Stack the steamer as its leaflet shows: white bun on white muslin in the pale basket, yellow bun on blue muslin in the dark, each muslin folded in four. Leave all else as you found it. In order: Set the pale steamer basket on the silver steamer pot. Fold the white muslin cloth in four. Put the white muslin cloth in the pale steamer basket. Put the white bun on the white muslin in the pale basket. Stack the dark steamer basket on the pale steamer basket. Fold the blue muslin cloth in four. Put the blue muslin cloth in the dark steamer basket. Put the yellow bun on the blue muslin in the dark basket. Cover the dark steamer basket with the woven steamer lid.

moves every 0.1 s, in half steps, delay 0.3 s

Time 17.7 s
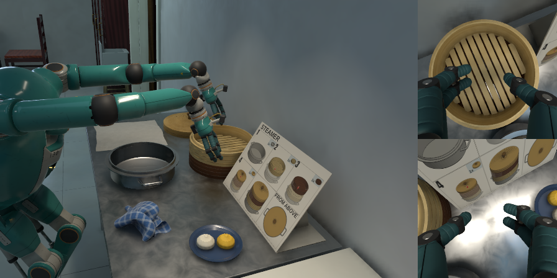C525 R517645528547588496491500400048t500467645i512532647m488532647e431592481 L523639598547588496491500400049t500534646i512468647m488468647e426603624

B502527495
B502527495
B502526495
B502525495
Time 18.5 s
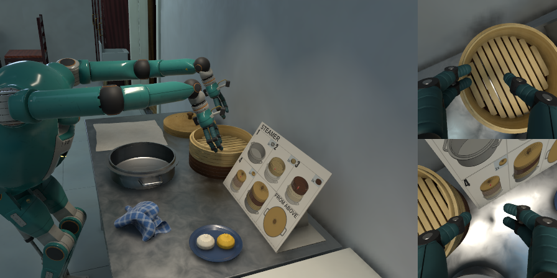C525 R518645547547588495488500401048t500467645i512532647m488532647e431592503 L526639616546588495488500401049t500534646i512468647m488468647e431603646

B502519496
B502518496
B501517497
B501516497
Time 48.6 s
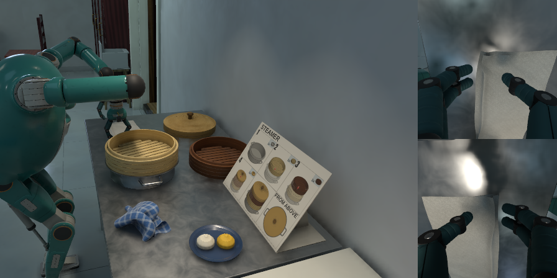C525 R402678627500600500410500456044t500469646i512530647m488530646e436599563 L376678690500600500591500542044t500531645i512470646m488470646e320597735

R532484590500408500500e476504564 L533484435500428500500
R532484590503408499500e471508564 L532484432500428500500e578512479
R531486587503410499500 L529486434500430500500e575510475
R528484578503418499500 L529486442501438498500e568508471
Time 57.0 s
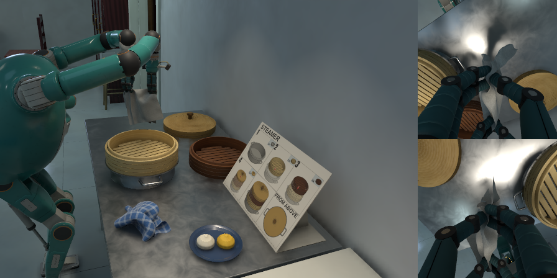C525 R444624636500600500497500400000t500492645i512504647m488504646e431577564 L417623636500600500518500598000t500511644i512498646m488498645e378581700

R562488417498526499500e504494442 L566492443500516500500
R561490419500526500500e498494445 L566494445501516498500
R558492424500524500500 L562496448501516498500
R551494432498522499500 L556498455501514498500
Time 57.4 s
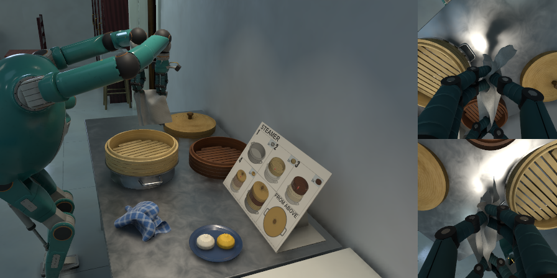C525 R457620618500600500478500402000t500492645i512504647m488504646e433576550 L431620623499600500528501596000t500511644i512498646m488498645e386579684

R540494447499516497500 L544498468501510498500
R529496463501510498500 L529500480501506498500
R514496481500506500500 L515500492
R506498494
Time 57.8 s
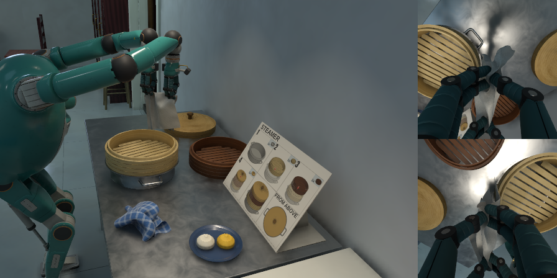C525 R469619603499600500462500407000t500492645i512504647m488504646e433576540 L444618612499600500539501592000t500511644i512498646m488498645e391579664

hold
hold
hold
hold
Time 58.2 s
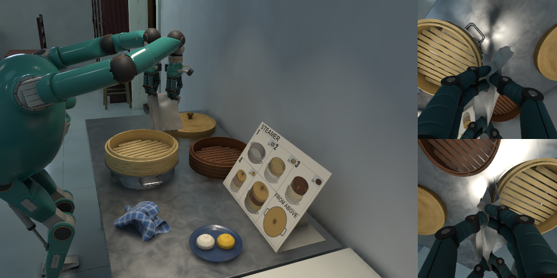C525 R471618599499600500459500409000t500492645i512504647m488504646e433576537 L446618610499600500541501591000t500511644i512498646m488498645e392578657

hold
hold
hold
hold
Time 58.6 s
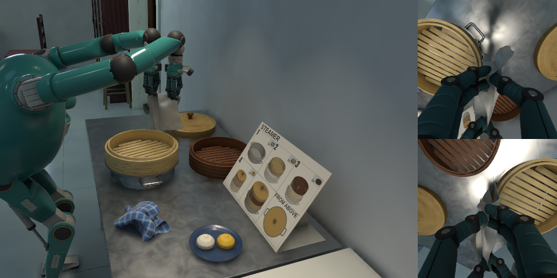C525 R471618599499600500459500409000t500492645i512504647m488504646e433576537 L446618610500600500541501591000t500511644i512498646m488498645e392578658

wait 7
R499516491 L497520497
R495536484 L492538487
R490546472 L486550477500500500500
R485546462498500499500 L483552467
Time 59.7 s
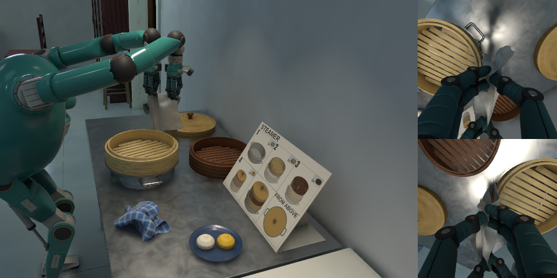C525 R471618599500600500459500409000t500492645i512504647m488504646e433576537 L446618610500600499541501591000t500511644i512498646m488498645e392578658

R478544451496502501500 L478548455497500501500
R476538444495502503500 L473542447495498503500
R473534439495500503500 L470538442495498503500
R474534437493500502500 L471536440495500503500
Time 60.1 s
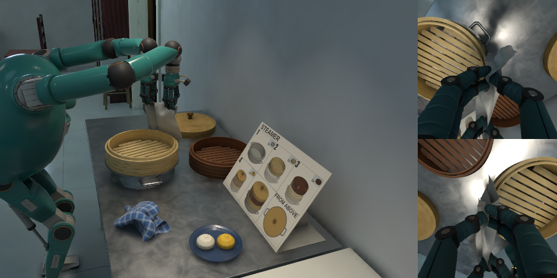C525 R468628592500600499459499409000t500492645i512504647m488504646e433580529 L443628603500600499542501591000t500511644i512498646m488498645e393583658

R474532435492500504500 L471536438494500505500
R474532435494500505500 L471536440494498505500
R475534440495500503500e476500450 L472538443493498502500
R476536444493500502500 L474540448493500502500
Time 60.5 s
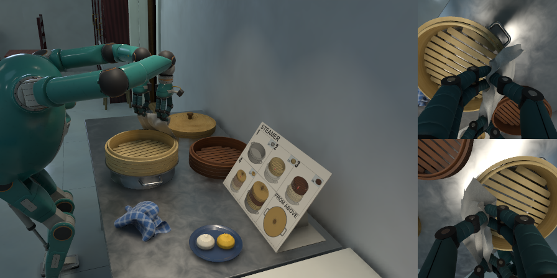C525 R463635581498600495459495409000t500492645i512504647m488504646e430582517 L438634592498600495541505591000t500511644i512498646m488498645e394587653

R478536449493502502500 L477542453495500503500
R482540452495502503500 L478544457495500503500
R484540457495500503500 L481542460495500503500
R485540462493500502500 L482544465495498503500
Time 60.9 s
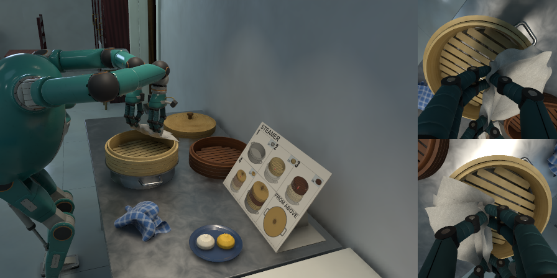C525 R456643566496599490459490409000t500492645i512504647m488504646e425583506 L431643577496599490541511591000t500511644i512498646m488498645e395591647

R486540464493500502500 L483544467495498503500
R486540466495500503500 L483544467493500502500
R486540466495500503500 L483544467493500502500
R486540466495500503500 L482544469495500503500
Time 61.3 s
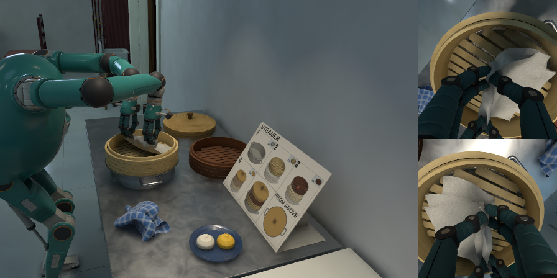C525 R452652557494599486459485410000t500492645i512504647m488504646e422585500 L427652568494599487540515590000t500511644i512498646m488498645e395597642

R491534470496500501500 L488538473495500503500
R493526477496500501500 L488532477
R496514486 L493518489
R500504494
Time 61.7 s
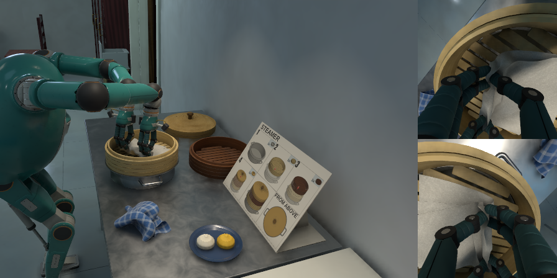C525 R449661550492598483460481410000t500492645i512504647m488504646e420588496 L424661561492598482541520589000t500511644i512498646m488498645e394603638

L499504502500498500500
hold
hold
R502500501t500525485i500479488
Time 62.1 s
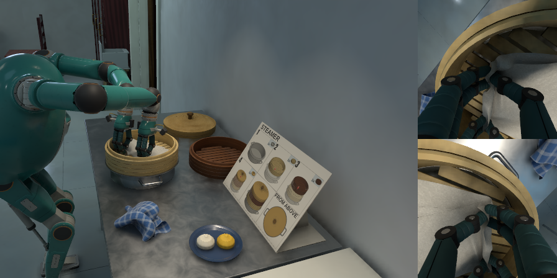C525 R448664548491598481460479411000t500492645i512504647m488504646e419589494 L423663559491598481541521589000t500511644i512498646m488498645e394605636

Rt500517490i500487493m500489493 Lt500484492i500509494m500509494
Rt500500497i500504498m500504498 Lt500499498i500493499m500493499
Rt500488500i500516500m500515500 Lt500510501i500482501m500482501
Rt500485501i500518500m500517501 Lt500513502i500481501m500481501
Rt500486502i500515501 Lt500512503m500485502
Rt500494501i500506501m500506501 Lt500505502i500494501m500494501
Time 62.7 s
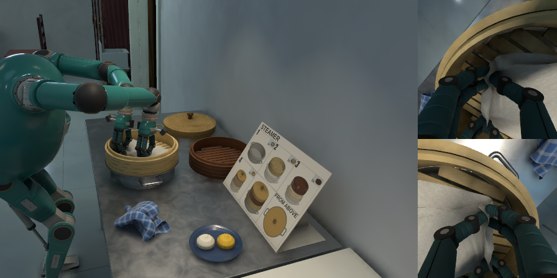C525 R448664547491598481460479411000t500491644i512506646m488507645e419589494 L423663558491598481540521589000t500510643i512495645m488494645e394605636

Rt500499500 Lt500501500
Lm500501500
Rt500501500
hold
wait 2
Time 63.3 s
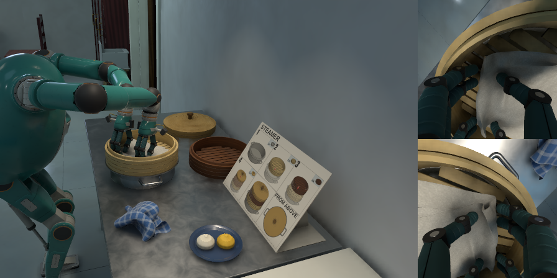C525 R448664548491598481460479411027t500478645i512521647m488522647e419589494 L423664559491598481540521589027t500522645i512478647m488479647e394605636

R500480500t500495500i500505500m500505500 L500480500
R500458500t500486500i500513500m500513500 L500458500
R500432500t500479500i500521500m500521500 L500432500
R504418493502498501500t500482500i500518500m500518500 L499418502500502500500
R521436459504490501500i500512499 L496436520501506498500
R541468423506482500500 L491466535501508498500
